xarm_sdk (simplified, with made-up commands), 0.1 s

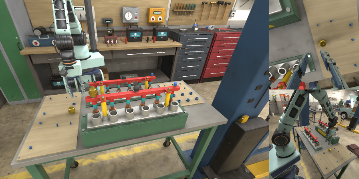R 464 -124 124, -1 0 -100, -25 -97 0, 46. Base. Camera 1176 -174 567, -72 43 -54, 50 87 3
arm.set_servo_cartesian([464.5, -124.2, 124.3, -179.9, 0.5, -14.5])
arm.set_gripper_position(280)
base.move(0.0, 0.0, 0.0)

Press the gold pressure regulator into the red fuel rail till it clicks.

arm.set_servo_cartesian([468.3, -162.1, 106.3, -180.2, 0.2, -14.6])
base.move(0.0, 0.2, 0.0)
